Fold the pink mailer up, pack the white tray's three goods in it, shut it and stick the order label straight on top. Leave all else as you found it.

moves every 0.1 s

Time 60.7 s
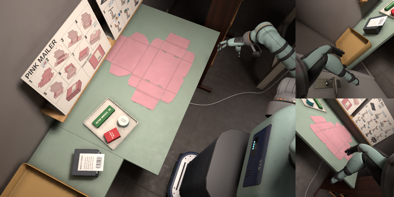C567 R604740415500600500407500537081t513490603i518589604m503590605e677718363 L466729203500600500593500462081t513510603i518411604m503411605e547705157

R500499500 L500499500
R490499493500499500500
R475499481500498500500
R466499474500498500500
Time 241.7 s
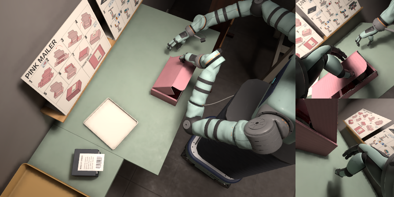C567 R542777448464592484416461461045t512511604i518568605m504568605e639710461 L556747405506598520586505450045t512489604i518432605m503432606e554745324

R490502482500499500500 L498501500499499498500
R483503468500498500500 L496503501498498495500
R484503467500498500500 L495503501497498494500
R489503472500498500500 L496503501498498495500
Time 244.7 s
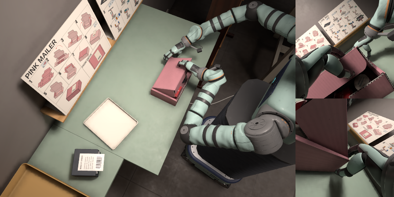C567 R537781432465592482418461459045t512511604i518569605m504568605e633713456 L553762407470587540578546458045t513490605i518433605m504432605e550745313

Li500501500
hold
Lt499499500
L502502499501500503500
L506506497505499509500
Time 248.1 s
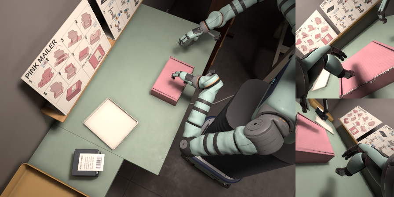C567 R559760443468594490409467477038t513515604i518564605m504565605e651688468 L543759386476594526587532463047t513490604i517431605m503431605e549747301

R544493504501513495500t500503500i500497500m500496500 L470499457500495509500t500499500i500501500e489486455
R544493504501513494500t500506500i500496500m500497500 L471499458500495509500e491483456
R544493505500513494500t500498501i500500501 L471499459500494508500m500501500e492479456
R544494505500513495500t500501500i500499500 L471500458500494508500e495477457
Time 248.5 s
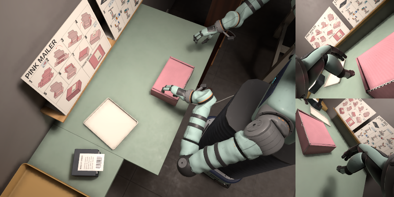C567 R578758446474596497404474496028t513520604i518560605m504562605e664677469 L530759367463590524585543470045t513489604i517432605m503432605e545739280

R544493505501513495500t501510498i500493499m500496499 L470500458500495509500t500495500i500503500m500501500e497475458
R544494505501513494500t500503500i500495500m500496500 L470499459501495509500t500498500i500502500m500502500e499474461
R544494505500513494500m500496501 L471499459501495508500t500496500i500503500e502473464
R541494504500512495500m500497501 L471500458500494509500t499500500i500501500e504472467
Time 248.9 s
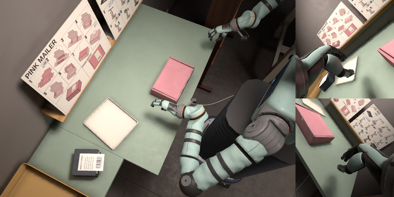C567 R597755448481598502403481515020t513524604i518555605m504558605e680671467 L516759349450584522580555477040t513486605i517435605m503434605e544727262

R526496502500508497500t500504499i500497499m500499499 L471500458500494509500t500501500e505472471
Rt500499501i500501500m500498500 L471499459500495508500t500499500e506473475
Rt500502500i500498500m500498500 L470500459500495508500t501500500m500501500e507476478
Rt500506499i500495499m500497500 L470500459501494509500t500499500m500501500e507479482
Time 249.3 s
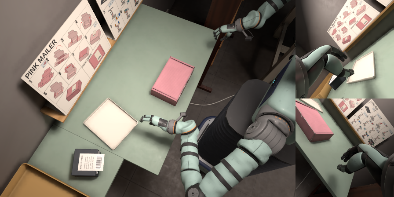C567 R601755449483598503403482519017t513525604i518554605m504555605e685670466 L502759331438576518574565483039t513486605i517435605m503434605e547714250

Rt500499500i500501500m499500500 L470499459501494509500i500501500m500501500e506480485
L471499459500495509500i501500500e506483488
Rm500501500 L472499459500495509500t500495500i500503500m500501500e506487490
L471499459500494509500t500498500i500502500m500502500e505491493
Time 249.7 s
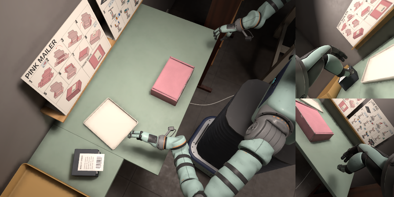C567 R601755449483598503403483519019t513524604i518555605m503555605e685670466 L488759313427567514566574489036t513484605i518436605m503435605e550706244

L471500459501494508500t500495500i500503500e504493495
L471500459501495508500t500501500i500501500
L472502461500495509500t500501500m500501500
L475506464500494509500t500501500m500501500
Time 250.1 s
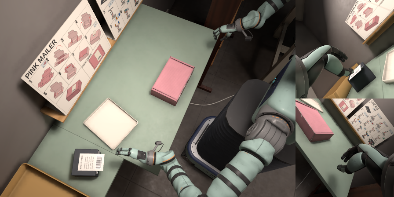C567 R601755449483598503403483519019t513524604i518555605m504555605e685670466 L474760295418557508557582494034t513484605i518438605m503437605e552705242

L483518475501494509500
L490530487500494508500
L492530496500496506500e507544512
L491522500500497504500e507536512
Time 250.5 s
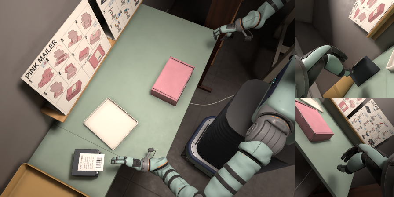C567 R601755448483598503403483519019t513524604i518555605m504555605e685670466 L468771289412548503548588498033t513483605i518438605m503438605e554719245

L487511501e500521512
L484502502
L490499501
hold
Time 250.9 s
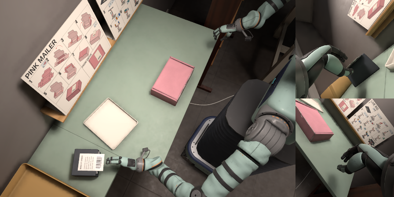C567 R601755449483598503403483519019t513524604i518555605m504555605e685670466 L463773289412547502547588499033t513483605i518438605m503438605e553725250

hold
hold
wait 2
R502499501 L501499501
hold
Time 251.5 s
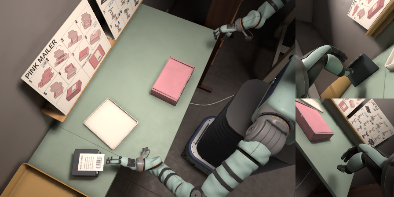C567 R601755449483598503403483519019t513524604i518555605m504555605e685670466 L463773290412547502547588499033t513483605i518438605m503438605e553725250

hold
hold
L486499500t500499500
L472500500t500493499i500504500m500502500
L477499501t500498500i500502500
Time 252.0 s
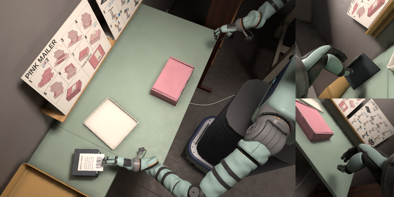C567 R602755449483598503403483519019t513524604i518555605m504555605e685670466 L456774290412547502547588499031t513482604i518439605m503438605e550727253

L488499501t500495500i500505500m500505500
L494498500i500504500m500505500
L496497500i500502500m500501500
L498498499t501488497i500508498m500504499
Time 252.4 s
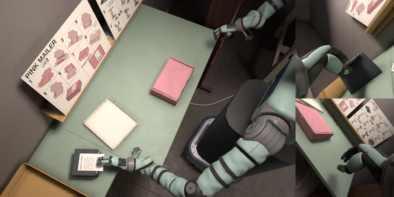C567 R601755449483598503403483519019t513524604i518555605m504555605e685670466 L452774290412547502547588499022t513478604i518443605m504443605e549727256

Lt500498500i500502500m500501500
Lt500492498i500506499m500504499
Lt499502500i500499500m500500501
L501498500t500492498i500505499m500503499
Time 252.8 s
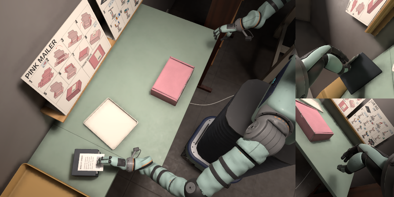C567 R601755449483598503403483519019t513524604i518555605m504555605e685670466 L452774290412547502547588499012t513471603i518448604m504445605e549727256

Lt500501501i500502501m500503500
Li500501501m500504500
Lt500501502i500502501m500503501
Lt500499501i500504500m500504500
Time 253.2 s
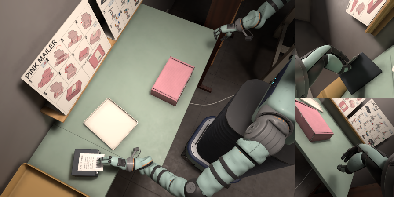C567 R601755449483598503403483519019t513524604i518555605m504555605e685670466 L452774290412547502547588499008t513471604i518451605m504449605e549727256

Lt500497500i500505500m500505500
Lt500495500i500505500m500505500
Li500503500m500505500
Lt500496500i500500499m500505500
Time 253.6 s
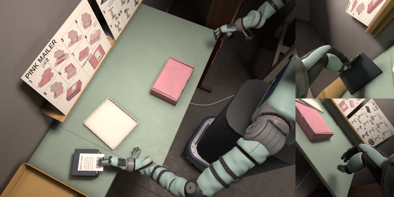C567 R602755449483598503403483519019t513524604i518555605m504555605e685670466 L452773290412547502547588499001t513468605i518454606m503454606e549727256

Lt501492497i499507497m500503498
Lt502481491i499514494m500506496
Lt503473485i498519491m501510494
Lt503476487i498519491m501510494
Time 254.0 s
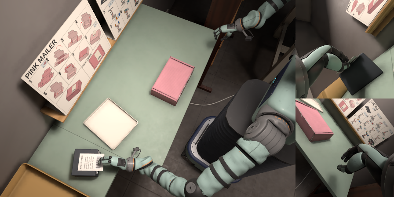C567 R602755449483598503403483519019t513524604i518555605m504555605e685670466 L452773290412547502547588499000t514464603i519456605m504454605e549727256

hold
hold
R481501493501494499500t500501500 L507498500i498519490
R462503486501487498500t500507498i500497499m500498499 L514495500
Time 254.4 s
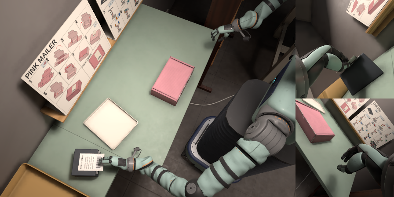C567 R595756447484599503402484513019t513524604i518555605m504555605e681670467 L453773290412547502547588499000t513464603i517456605m504455604e549727256

R456504483500485498500t500502500i500497500m500497500e445495502 L524489500
R458503483500486498500t500506498i500496499m500498499 L529482499
R458503483501486498500t500498501i500501501m500500501 L531479498e509481479
R458503483501486498500t500501501i500497501m500496501 L532479499e508480481
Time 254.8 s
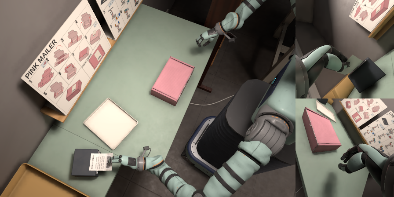C567 R576758439488599500401488491013t513528603i518553605m504553605e656668466 L465766290412548502548588499000t513463603i517456605m504456604e553720246

R457503484500486498500i500498501m500497501 L532478499
R456504484500485498500t500503501i500495500m500495500 L530477499
R457504484500485499500t500503499i500497499m500498499 L527472501
R457503484500486499500t501510496i499492497m500496498 L524469503
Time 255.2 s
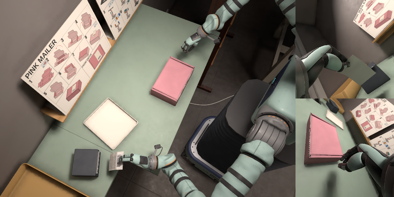C567 R556761432492600497405491469006t513530604i518548605m504549605e634667458 L478755290412548502548588499000t513463603i517456605m504456604e557711239

R457503485501486499500t500502500i500499500m500499500 L522475513500502501500
R460503486501487499500t500507498i500495499m500497499 L522484526500503501500e498498501
R477502491500492499500t501515494i500491496m500495498 L522491534500504501500
R493500497t499497502i500501501m500499501 L522496539500505501500
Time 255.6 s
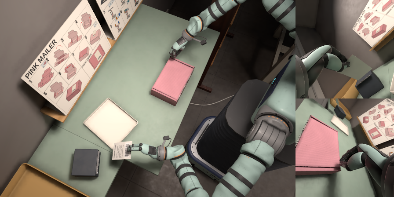C567 R542762427495600497411494454000t513538602i518544604m504545603e617669446 L487750301412547506547588497000t513463603i517456605m504456604e557709238

Rt500497501i500501500m500502501 L523497541500505501500
R503498501i499500500m500502501 L523496541500505500500e495522513
Rt500497501i500501501 L523497540500505500500e493521515
Rt500498501 L522499540500506500500e494523517
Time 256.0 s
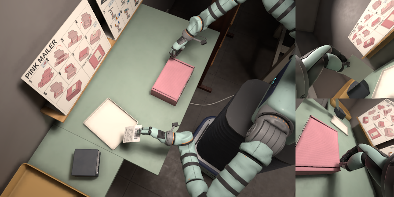C567 R543762427494600497411493455001t512533604i518546605m504547605e617670446 L497749320413547512547588494000t513463603i517456605m504456604e556719243

L522499540500506500500e495524519
L522498540500505500500e495524521
L522498540500505500500e495524524
L523498541500506500500e495523526
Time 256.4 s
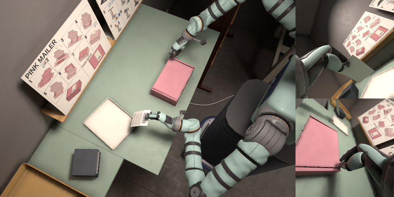C567 R542762427494600497411493455002t512532604i518547606m504547605e617670446 L506749338414547518546588490000t513463603i517456605m504456604e554731253

L523497541500506500500e495522527
L522498540500506500500e496521529
L522498540500505500500e496519531
L522498540500505500500e497517533
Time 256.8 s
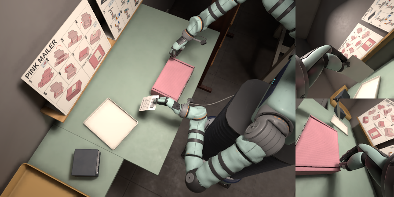C567 R542762427494600497411493455002t512532604i518547606m504547605e617670446 L515749356415547525545588487000t513463603i517456605m504456604e552740266

L522498540500506500500e498516533
L522498539501506500500e499515534
L522498539501505500500e500513536
L522498540500505500500e501511537
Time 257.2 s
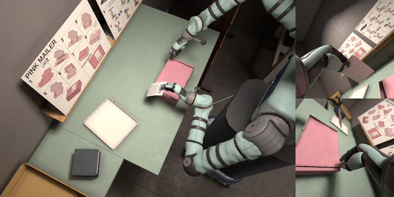C567 R542762427494600497411493455002t512532604i518547606m504547605e617670446 L525749374417547531544588484000t513463603i517456605m504456604e553748282

L522498540499505500500e502509536
L522498539500506500500e503507536
L522498539500506500500e504505536
L522498539500505500500e505504536
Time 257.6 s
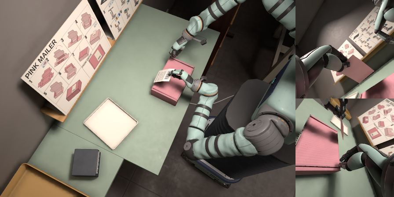C567 R543762428494600497411493455002t512532604i518547606m504547605e617670446 L534749392420547537542588480000t513463603i517456605m504456604e554751298

L522498539500505499500i499519490m500507497e506502537
L520498536500505499500e506500533
L513498521500504500500
L505498506
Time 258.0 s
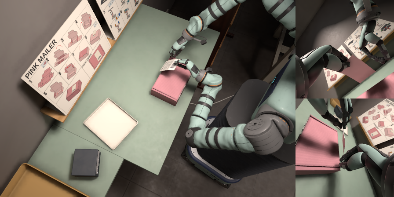C567 R543762428494600497411493455002t512532604i518547606m504547605e617669446 L541749405422547541541588478000t513463603i518457605m504455604e557752311

hold
hold
hold
hold
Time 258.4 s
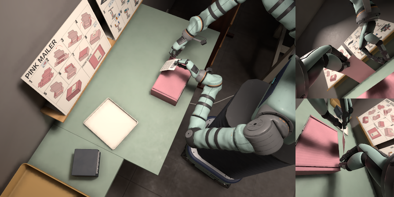C567 R543762427494600497411493455002t512532604i518547606m504547605e617669446 L541748404422547542541588478000t513463603i518457605m504455604e557752311

L500499499
hold
hold
R489503487 L504510500500496500500t503479488i498518490m500508495
R479508476 L508522501500494500500
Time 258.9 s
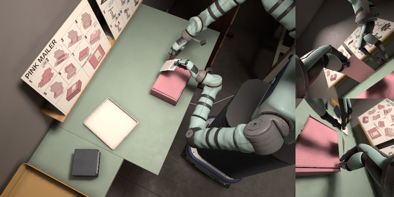C567 R541763425494600496411493455002t512532604i518547606m504547605e615670444 L542751405421547540542588479000t513463603i518457605m504455604e559753312

R485505482 L512522497500496500500
R495500493 L515517493
R500498498 L515516493e509505497
R501499498 L513516494e507504497
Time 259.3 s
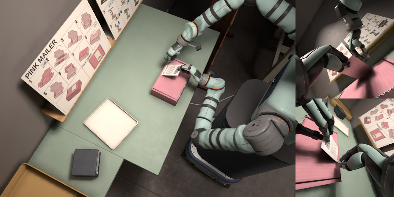C567 R536765421494600497411493455002t512532604i518547606m504547605e612672440 L547760403420547537543588480000t513464603i518457605m505456604e566757312

R499501492 L510516495e507505497
R495504485 L507516495e507505498
R493505482 L505513496
R494505481 L503509497
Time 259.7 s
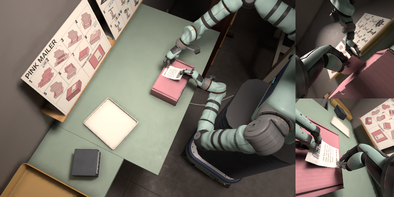C567 R534767416494600497411493455002t512532604i518547606m504547605e609674437 L550767401420547537542588480000t513464603i518457605m505456604e569759310

R495505481 L503506499
R495505483 L502504500
R497507490
R500509496
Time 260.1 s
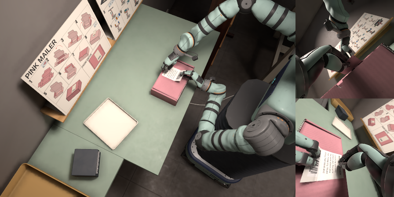C567 R532770409494600497411493455002t512532604i518547606m504547605e606677433 L551769401420547537543588480000t513464603i518457605m505456604e570760310

R501509500
R501508500
R502507500
hold
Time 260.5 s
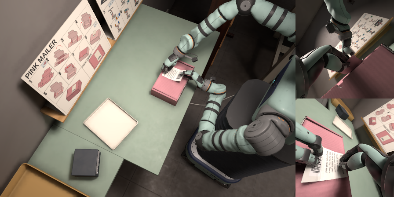C567 R532772409494600497411493455000t513534604i518547606m504547605e605680433 L551769401420547537543588480000t513464603i518457605m505456604e570760310

Rt500498501
hold
Ri500500499 Lt503483492i498513493m500506497
Rt500497501 L500498499t501494498i499505498m500502499
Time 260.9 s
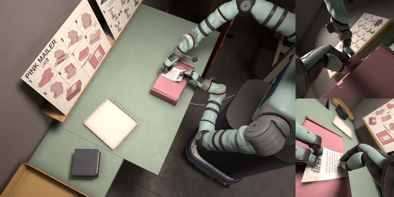C567 R532772409494600497411493455000t513534604i518547606m504547605e605680433 L551769401420547537543588480000t513464603i518457605m505456604e570760310

Lt500501500i500499500m500499500
Rt499496501 L500498500t500501500i500499500m500499500
Lt500502500i500498500m500498500
Rt499495502 Lt500502500i500498500m500497500
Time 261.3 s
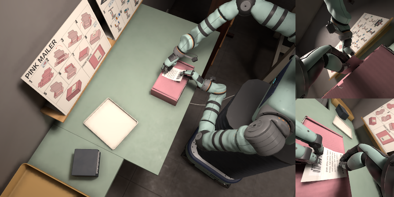C567 R532772409494600497411493455000t513534604i518547605m504547605e605680433 L551769401420547537543588480000t513466603i518455605m505454604e570760310

Lt500504500i500496500m500496500
Rt499495502 Lt500504500m500498500
Lt500504500
Rt499494501
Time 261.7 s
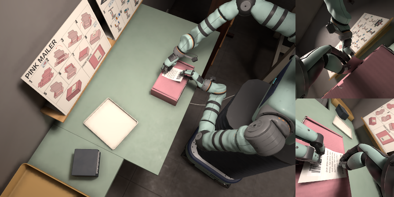C567 R532772409494600497411493455000t513534604i518547605m504547605e605680433 L551769401420547537543588480006t513470603i518452605m505451604e570760310

Rt498494501 Lt500504500i500496500m500498500
Rt498493501 L501497499t500506500i500496500m499496500
L503496498t499506501i500496500m499496501
L507496496t499505501i499497500m499497501
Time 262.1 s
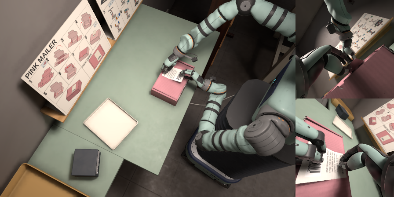C567 R532772409494600497411493455002t513533604i518547605m504547605e605679433 L551769400420547537543588480016t514476604i518448605m504448604e570760310

L511496494t499503501
R502506499t497494502 L513495493
L513495493t499500500m500499500
Rt494496501 L510497496
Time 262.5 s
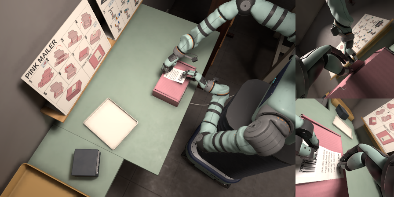C567 R532772409494600497411493455004t516530605i518547605m504547605e605679433 L555767398420547537542588480020t513479605i518446605m504447605e571761308

Rt493497501 Lt499498499
hold
Rt493497500 Lt500497500
Rt493497500
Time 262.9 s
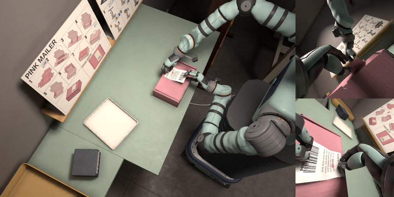C567 R532772409494600497411493455003t514531605i518547605m504547605e605679433 L556767398420547537542588480019t512477604i517446605m504446605e572761308

Rt493497500
L498500501
Rt493497500 L498500501
hold
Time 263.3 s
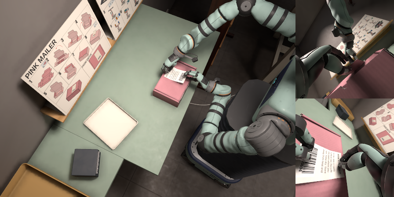C567 R532772409494600497411493455003t514532605i518547605m504547605e605679433 L556767398420547537543588480017t513475605i517446605m504446605e572761308

hold
R502502499t493497500 L508494494
R505498497 L516488487499500499500t500501500m500499501e502502491
R506493497t494497500 L508486481496503496500
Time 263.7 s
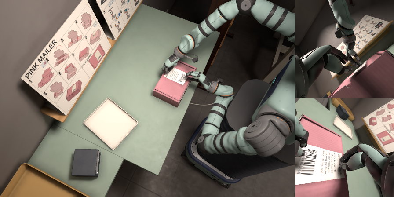C567 R533772408494600497411494455003t509531604i518547605m504547605e606678434 L559765395420548537543588479017t513475605i517446605m504446605e573762306

R510490495500501501500 L496486476493507492500i500499500m500499500
R522493488t504502500 L487487473491509490500t500501500
R531499482t506503500 L482487472490509490500t500502500i500498501m500498500e469481465
R522503488 L480488473490509490500e468476466
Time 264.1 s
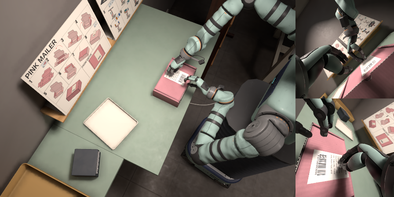C567 R541770404493600497411493456004t510531605i518547605m504547605e610675439 L554760384433563539551577462020t512477605i518445605m504445605e561756292

R508506496 L479489475490509489500t500502500i500498500m500498500e469471465
R501508500 L478491476490509489500e470466466
R500505500 L476493478490509489500t500501500i500498500m500499500
R501499500 L473496481489510489500t500501500m500499500
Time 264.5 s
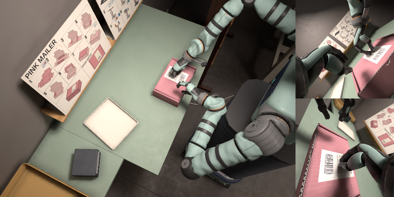C567 R543772403494600497411493456002t512532604i518547605m504547605e610678440 L545757373451579536556560443023t512479605i518443605m504443605e548741276

R501496500 L470497483489510489500t500502500m500498500
R501492500 L470493480490509489500i500499500e476437472
R504491498 L474488475490509489500i500498500m500498500
R519495491 L480484470490509488500
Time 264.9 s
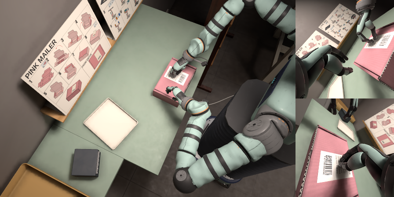C567 R543770402494600497411493456002t512532604i518547605m504547605e611675440 L532755364470591528555541427027t512480605i518441606m504441605e538714263

R531499485 L486481467490509488500t500502500i500498500m500499500
R523503489 L491481467489510489500
R509506497 L493484470490509490500
R502507500 L495490483494505493500
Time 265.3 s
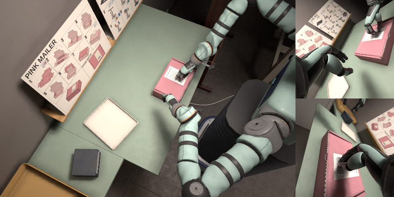C567 R552772398493600497411493456002t512532604i518547605m504547605e614677444 L528748349489598517548520415030t512482605i518439606m504440605e542687252

R500506500e496503496 L498496495498502497500
R500503500e497502497
hold
hold
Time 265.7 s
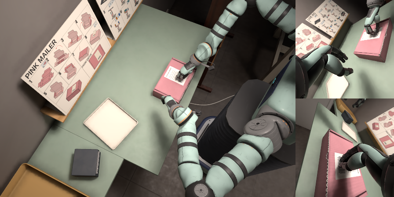C567 R552773398494600497411493455002t512532604i518547605m504547605e613678443 L527748348492598515547517414030t512482605i518439606m504440605e542684251

hold
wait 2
L502498500
L503498500
hold
